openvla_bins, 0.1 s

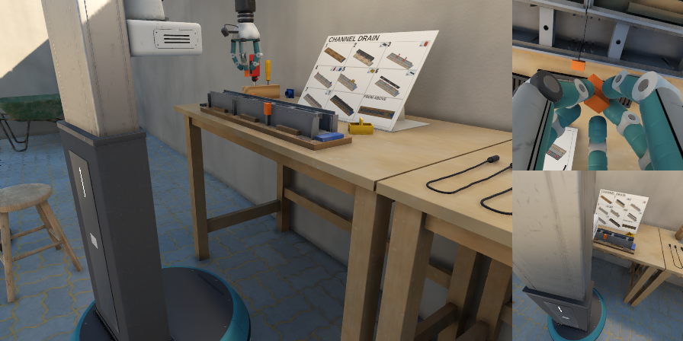R -35 -390 1259, 2 94 35, 17 -34 92, 21, tips 0 -19 146, 19 -6 147, 6 12 149, -14 19 147, -23 -8 147. Base. Camera 1100, -1 -94 -34

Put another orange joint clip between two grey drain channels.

118 138 117 128 105 120 11 128 128 128 128 128 128 128 128 128 128 128 128 128 128 128 128 128 128
